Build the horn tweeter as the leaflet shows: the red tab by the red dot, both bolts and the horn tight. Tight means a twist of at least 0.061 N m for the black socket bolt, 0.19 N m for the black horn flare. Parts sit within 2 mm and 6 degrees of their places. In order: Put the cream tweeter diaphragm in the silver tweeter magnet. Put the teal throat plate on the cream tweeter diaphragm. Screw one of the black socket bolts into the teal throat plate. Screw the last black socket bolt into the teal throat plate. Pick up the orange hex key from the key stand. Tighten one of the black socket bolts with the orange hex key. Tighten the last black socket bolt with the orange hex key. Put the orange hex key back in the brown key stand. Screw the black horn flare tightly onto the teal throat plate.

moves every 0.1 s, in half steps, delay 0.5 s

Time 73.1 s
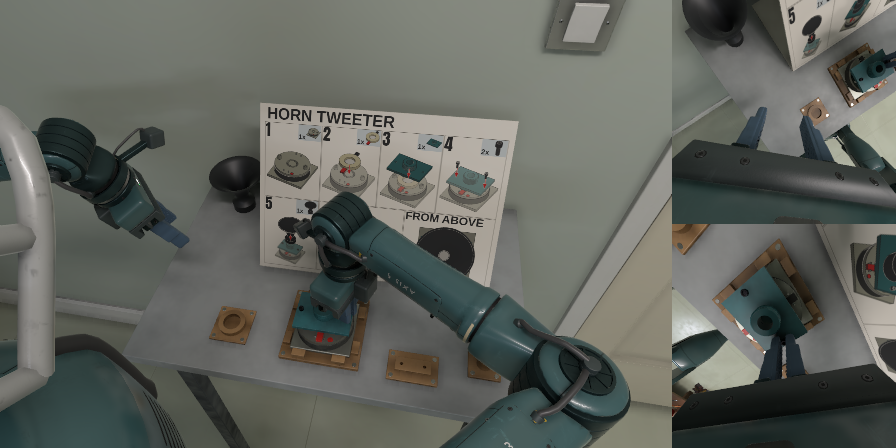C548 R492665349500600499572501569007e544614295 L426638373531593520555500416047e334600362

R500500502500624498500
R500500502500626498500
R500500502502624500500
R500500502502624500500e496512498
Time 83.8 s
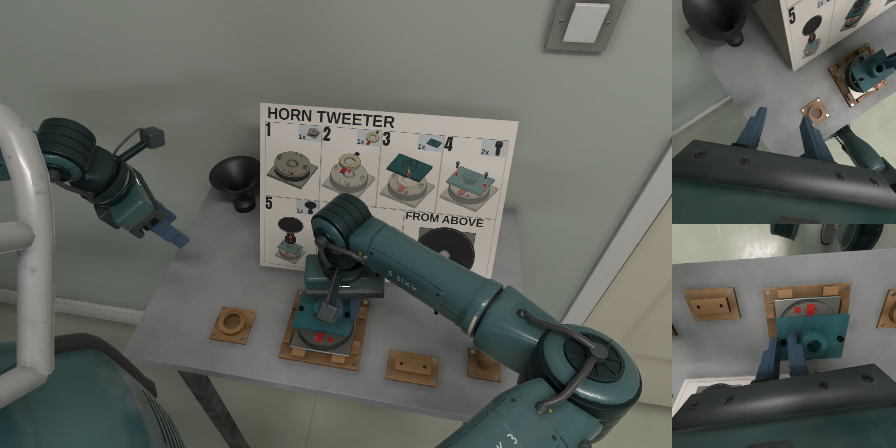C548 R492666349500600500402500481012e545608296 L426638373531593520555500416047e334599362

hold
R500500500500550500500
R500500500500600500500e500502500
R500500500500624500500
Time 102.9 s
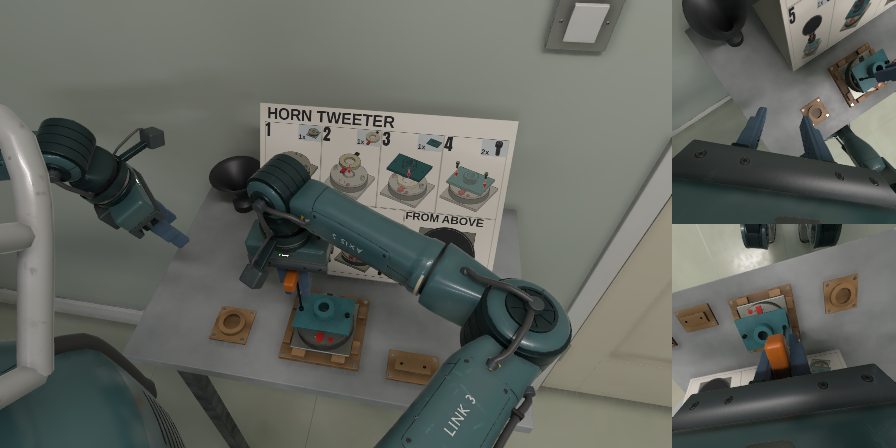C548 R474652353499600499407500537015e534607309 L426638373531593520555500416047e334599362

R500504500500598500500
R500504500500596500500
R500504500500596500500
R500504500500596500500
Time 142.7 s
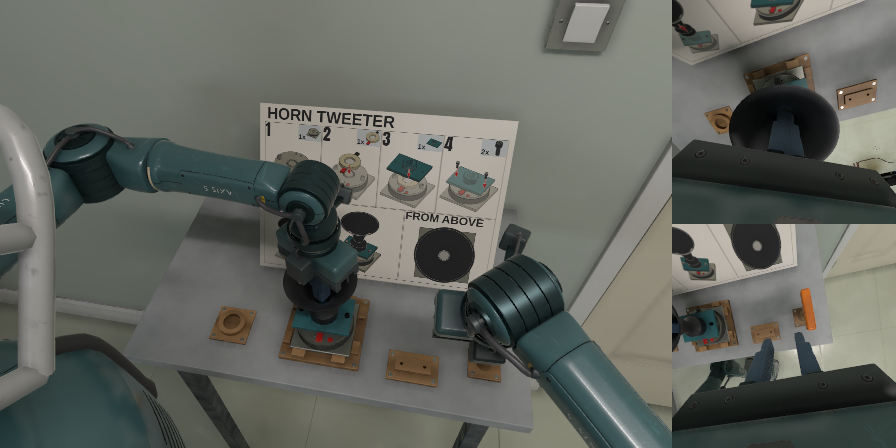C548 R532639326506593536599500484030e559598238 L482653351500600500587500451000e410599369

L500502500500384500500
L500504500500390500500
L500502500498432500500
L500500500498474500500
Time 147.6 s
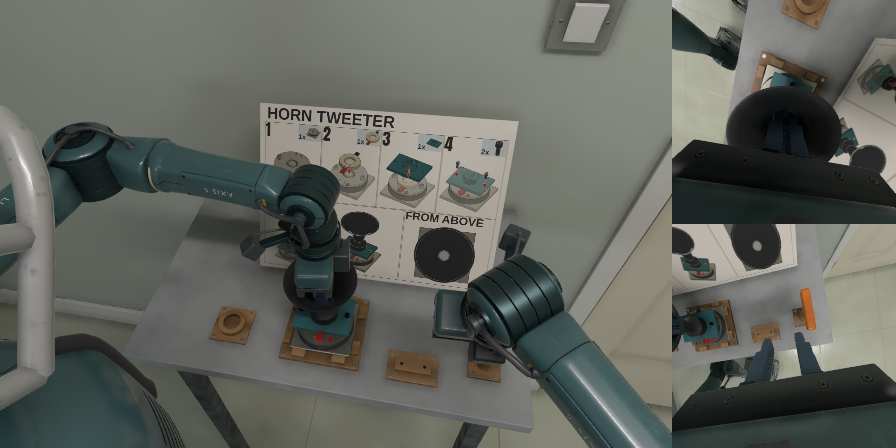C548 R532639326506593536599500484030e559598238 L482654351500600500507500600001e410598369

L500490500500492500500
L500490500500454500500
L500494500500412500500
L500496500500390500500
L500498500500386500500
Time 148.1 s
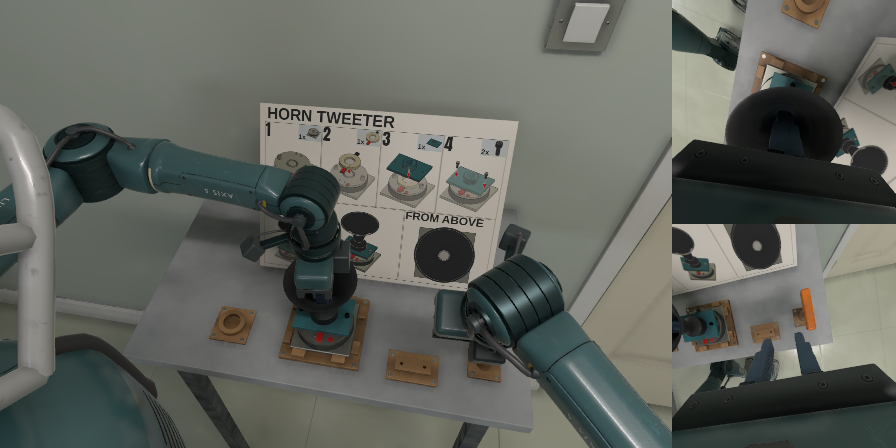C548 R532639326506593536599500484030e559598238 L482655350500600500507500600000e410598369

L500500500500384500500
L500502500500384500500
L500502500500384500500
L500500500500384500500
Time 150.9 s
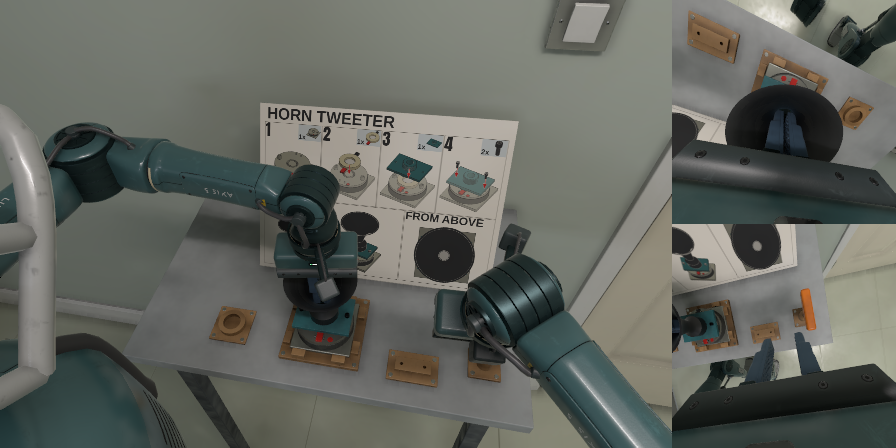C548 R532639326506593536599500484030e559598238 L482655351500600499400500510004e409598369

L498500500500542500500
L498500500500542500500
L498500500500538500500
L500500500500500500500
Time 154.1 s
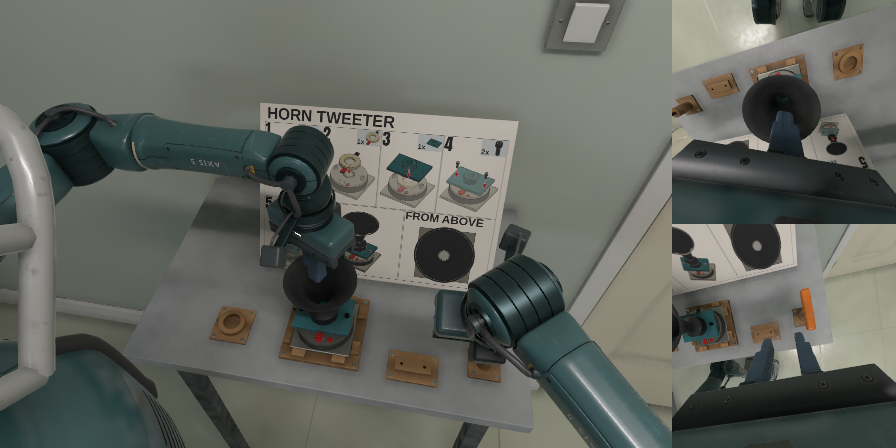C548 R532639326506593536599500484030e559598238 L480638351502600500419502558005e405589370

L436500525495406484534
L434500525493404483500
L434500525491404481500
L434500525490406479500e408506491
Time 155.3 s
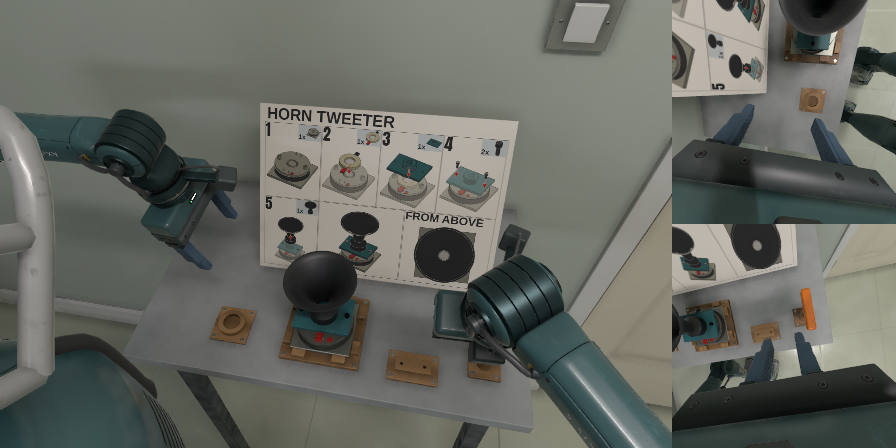C548 R532639326506593536599500484030e559598238 L441636367523596515484519403080e352591371

L487500507494480494500
hold
L500500500
hold
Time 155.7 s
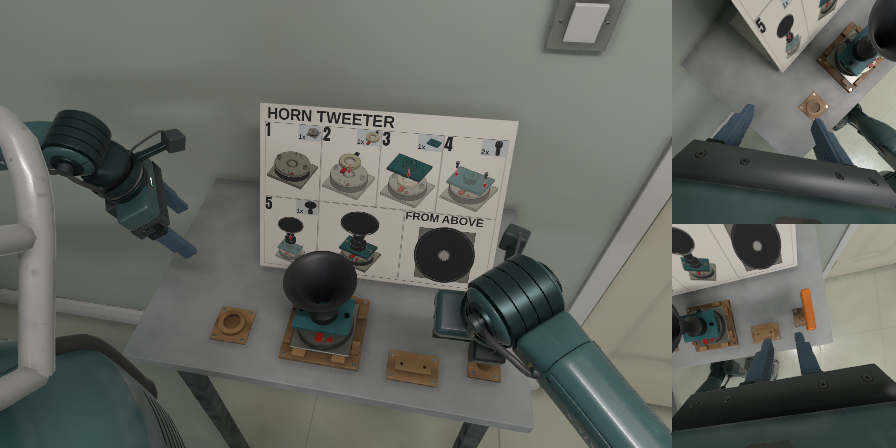C548 R532639326506593536599500484030e559598238 L428636371530593520544505410080e336595363

hold
hold
hold
hold
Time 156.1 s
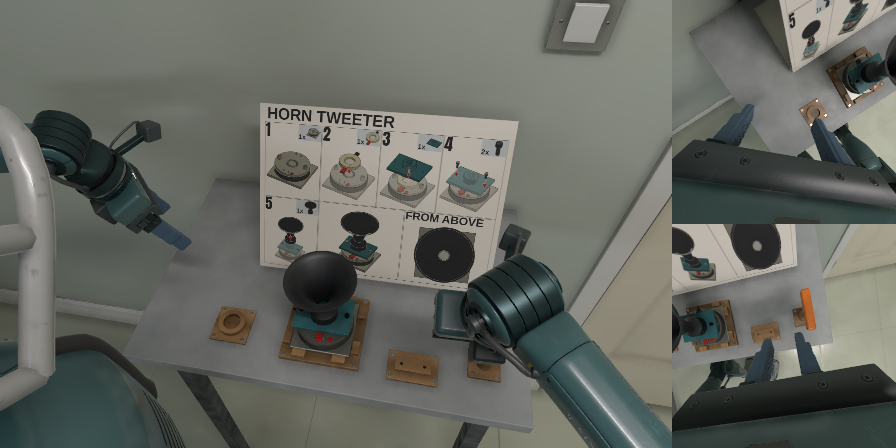C548 R532639326506593536599500484030e559598238 L426636373531593520556500417080e334595362

hold
hold
hold
hold
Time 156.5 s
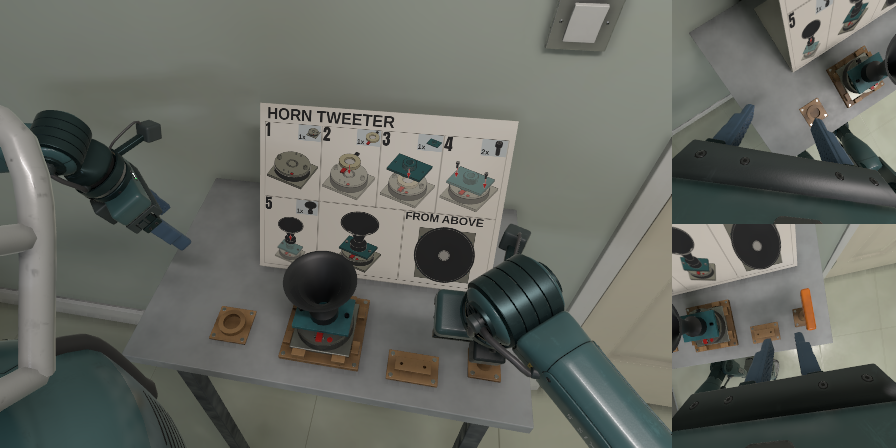C548 R532639326506593536599500484030e559598238 L425636373531593520555500417080e334595362

hold
hold
hold
hold
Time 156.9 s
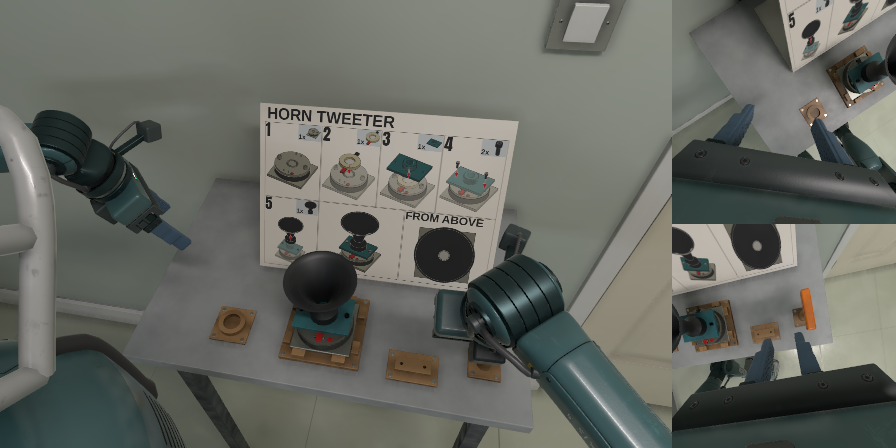C548 R532639326506593536599500484030e559598238 L425636373531593520555500417080e334595362

done
